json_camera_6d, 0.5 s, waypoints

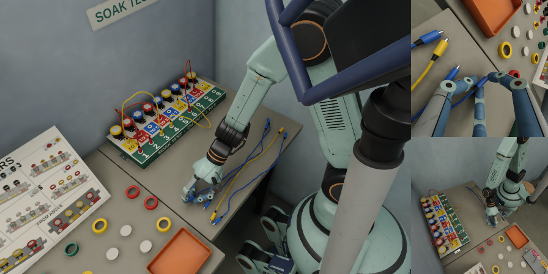R -41 189 842, -45 82 35, -86 -50 5, 18, tips 0 -13 147, 23 13 147, -11 7 147. Base. Camera 781, -3 -65 -76
{"arm": {"position": [-0.041, 0.189, 0.842], "rotation": [-0.216, 0.282, -0.935, -0.865, -0.500, 0.048], "gripper": 0.018, "thumb": [0.000, -0.013, 0.147], "index": [0.023, 0.013, 0.147], "middle": [-0.011, 0.007, 0.147]}, "base": [0.000, 0.000, 0.000]}

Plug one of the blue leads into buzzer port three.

{"arm": {"position": [-0.040, 0.188, 0.843], "rotation": [-0.110, 0.169, -0.979, -0.845, -0.535, 0.003], "gripper": 0.016, "thumb": [0.000, -0.012, 0.146], "index": [0.021, 0.013, 0.147], "middle": [-0.011, 0.006, 0.147]}, "base": [0.000, 0.000, 0.000]}
